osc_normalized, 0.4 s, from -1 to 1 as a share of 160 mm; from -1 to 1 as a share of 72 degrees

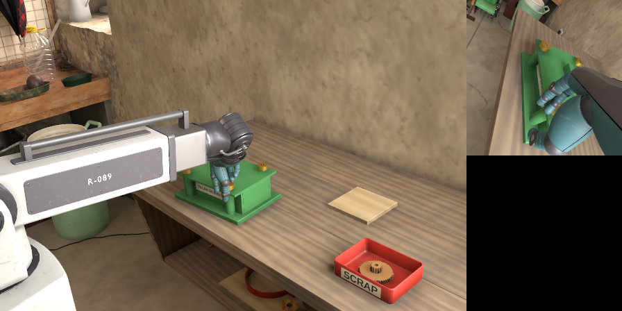R 629 -27 103, 1 0 -100, 61 80 0, 33, tips 15 22 122, 24 73 123, 6 67 122, -8 32 78, -18 32 70. Base. Camera -257 -791 743, 70 57 -42, 60 -79 -7

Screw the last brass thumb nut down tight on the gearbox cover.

[0.158, 0.071, 0.001, 0.000, 0.000, 0.000, 0.18, 0.000, 0.000, 0.000, 0.000, 0.000, 0.000, 0.005, 0.022, 0.002, 0.000, 0.000, 0.000, 0.000, 0.000, 0.000, 0.000, 0.000, 0.000]
